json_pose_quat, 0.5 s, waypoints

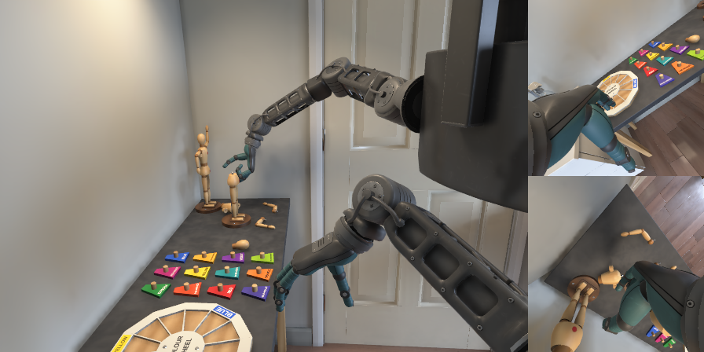R 382 -800 157, 87 -16 -46, -41 26 -87, 39, tips 15 10 124, 15 84 125, 6 43 74, -10 40 66. L 389 0 136, 0 -2 -100, -90 43 -1, 96, tips 15 12 123, 21 -106 124, 4 -106 125, -13 -107 122. Camera 607 481 524, -26 -92 -28, -96 28 -5
{"right": {"position": [0.382, -0.800, 0.157], "rotation": [0.370, -0.484, 0.703, -0.366], "gripper": 0.039, "thumb": [0.015, 0.010, 0.124], "index": [0.015, 0.084, 0.125], "middle": [0.006, 0.043, 0.074], "ring": [-0.010, 0.040, 0.066]}, "left": {"position": [0.389, 0.000, 0.136], "rotation": [0.009, 0.533, -0.846, 0.009], "gripper": 0.096, "thumb": [0.015, 0.012, 0.123], "index": [0.021, -0.106, 0.124], "middle": [0.004, -0.106, 0.125], "ring": [-0.013, -0.107, 0.122]}}

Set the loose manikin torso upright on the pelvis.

{"right": {"position": [0.381, -0.802, 0.140], "rotation": [0.349, -0.219, 0.849, -0.331], "thumb": [0.016, 0.010, 0.124], "index": [0.016, 0.083, 0.125], "middle": [0.006, 0.044, 0.073]}}
